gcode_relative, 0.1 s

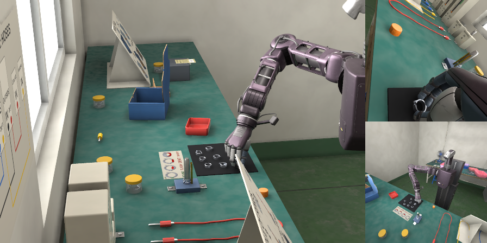R 404 -88 15, 1 0 -100, 47 88 0, 15, tips 12 24 104, 20 53 106, 5 51 105, -8 34 54, -18 33 49. Base. Camera 332 1583 819, 14 -92 -37, -99 -14 -2

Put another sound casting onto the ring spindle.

G91 G1 X0.5 Y0.6 Z1.1 A0.0 B0.0 C0.0 S0.2
M100 (thumb) 0.0 -1.5 0.9
